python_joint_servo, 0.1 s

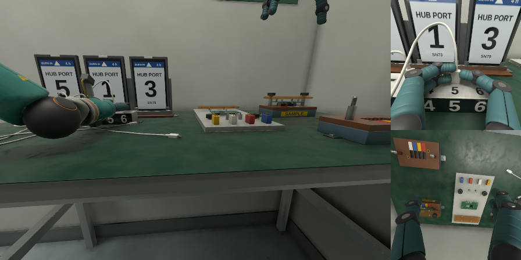R joints 159 85 -103 84 -63 108 122, 504 -339 273, 0 0 -100, 0 100 0, 126, tips 0 -75 146, 12 74 147, -12 74 147. L joints 119 55 -117 104 -19 -73 -138, 709 122 57, 99 -14 0, -14 -99 -2, 7, tips 0 14 130, 12 -7 131, -12 -14 131. Torso joints 332. Base. Camera 178 -22 102, 94 -23 -26, -24 -97 0
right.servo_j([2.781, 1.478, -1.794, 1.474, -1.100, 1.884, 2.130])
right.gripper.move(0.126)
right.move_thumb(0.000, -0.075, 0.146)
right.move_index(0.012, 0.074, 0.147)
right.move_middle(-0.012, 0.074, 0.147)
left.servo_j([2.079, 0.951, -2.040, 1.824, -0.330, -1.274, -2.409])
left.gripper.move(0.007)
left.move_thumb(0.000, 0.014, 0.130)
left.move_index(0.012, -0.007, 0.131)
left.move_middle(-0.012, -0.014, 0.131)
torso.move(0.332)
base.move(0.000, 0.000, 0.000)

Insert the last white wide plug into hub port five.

right.servo_j([2.780, 1.477, -1.795, 1.473, -1.100, 1.882, 2.129])
left.servo_j([2.100, 0.950, -2.064, 1.830, -0.309, -1.261, -2.402])
left.gripper.move(0.000)
left.move_thumb(0.000, -0.010, 0.111)
left.move_index(0.012, 0.013, 0.117)
left.move_middle(-0.012, 0.008, 0.118)
